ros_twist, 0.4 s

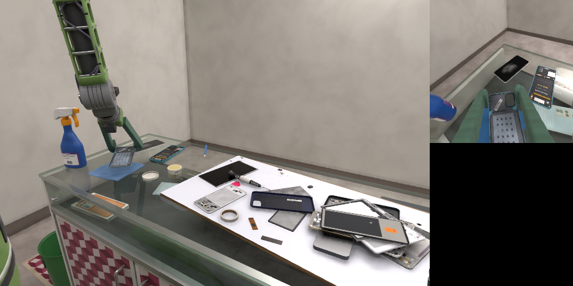R 691 264 70, 53 45 -72, 65 -76 1, 70. Camera 95 -535 421, 78 52 -35, 55 -84 -2

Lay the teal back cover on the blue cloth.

twist: {linear: {x: -0.028, y: 0.070, z: -0.097}, angular: {x: -0.01, y: 0.01, z: 0.10}}
gripper: {position: 0.060}
